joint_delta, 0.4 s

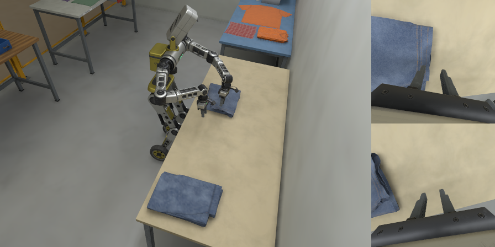R joints 85 76 -86 116 -97 84 47, 404 -336 945, 14 -1 -99, -11 -99 -1, 32. L joints 82 -13 -85 44 -93 80 48, 501 -141 913, -1 -20 -98, -14 -97 20, 37. Torso joints 406. Base. Camera 630 -1663 2205, -18 67 -72, 95 30 4

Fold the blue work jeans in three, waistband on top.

R484402495546484524717476 L513633496677478580448472 T501 B500500500
